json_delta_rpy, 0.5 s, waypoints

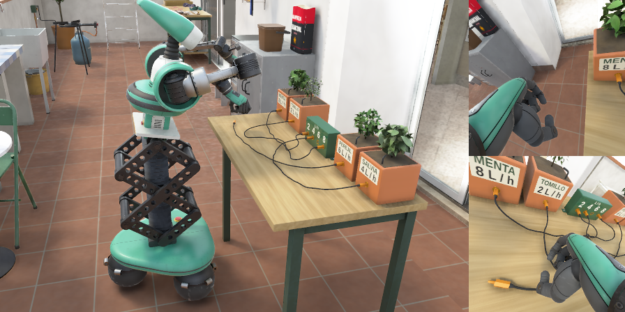R 406 69 75, 9 16 -98, 84 -54 -1, 12, tips 17 28 106, 17 66 108, 6 43 74, -10 40 66, -21 39 59. L 477 327 192, 11 -17 -98, -82 -57 1, 12, tips 18 -28 107, 17 -66 108, 7 -43 75, -10 -40 66, -21 -39 59. Base. Camera -160 -1827 758, 25 87 -42, 96 -27 1

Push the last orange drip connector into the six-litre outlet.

{"right": {"position": {"x": -23.9, "y": 51.2, "z": -46.4}, "rotation": {"roll": 0.7, "pitch": -0.7, "yaw": 11.0}, "thumb": {"thumb_x": 0.0, "thumb_y": 0.1, "thumb_z": 0.0}, "index": {"index_x": -0.7, "index_y": 0.0, "index_z": -0.3}, "middle": {"middle_x": -0.8, "middle_y": 0.8, "middle_z": 0.2}, "ring": {"ring_x": 0.0, "ring_y": 0.0, "ring_z": 0.2}, "little": {"little_x": 0.6, "little_y": 0.7, "little_z": -0.5}}, "left": {"position": {"x": 0.0, "y": 0.0, "z": 0.1}, "grip": 0.13, "thumb": {"thumb_x": 0.1, "thumb_y": 0.8, "thumb_z": -0.7}, "index": {"index_x": -0.3, "index_y": -0.1, "index_z": 0.7}, "middle": {"middle_x": 0.0, "middle_y": -0.2, "middle_z": -0.5}, "little": {"little_x": -0.5, "little_y": 0.1, "little_z": 0.1}}, "base": {"forward": 0.0, "left": 0.1, "turn_left": 0.0}}
